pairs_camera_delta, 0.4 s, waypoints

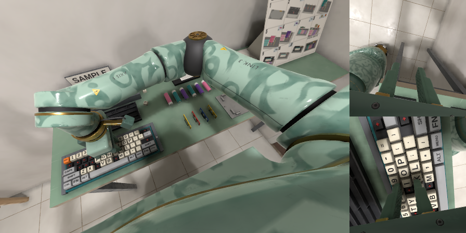R -194 92 404, 0 49 87, 40 80 -45, 22. L -504 197 254, 0 50 87, -41 -79 45, 30. Base. Head -24 60. Camera 439, 0 -50 -87

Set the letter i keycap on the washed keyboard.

R: position x=+5 y=-6 z=-4 rotation rx=-0.2 ry=+0.0 rz=+0.0 grip=-22 | L: position x=+0 y=+0 z=+0 | base forward=+0 left=+0 turn_left=+0.0 | head pan=+0.0 tilt=-0.1
